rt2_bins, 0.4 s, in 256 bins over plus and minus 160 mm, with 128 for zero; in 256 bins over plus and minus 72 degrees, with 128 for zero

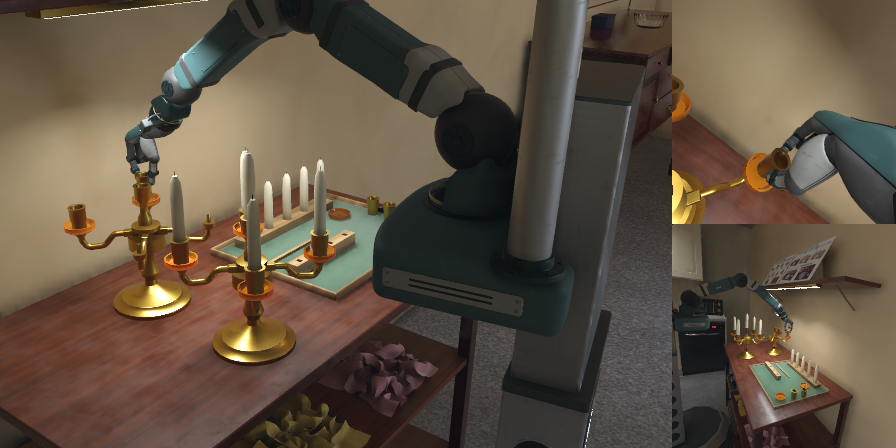R 778 -137 989, 2 0 -100, 98 -22 2, 14, tips 15 28 124, 15 68 126, 6 44 63. Base. Camera -178 981 1503, 38 -83 -40, -90 -43 2

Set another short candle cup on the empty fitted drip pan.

0 128 127 120 128 127 128 254 128 128 128 128 128 128 128 128 128 128 128 128
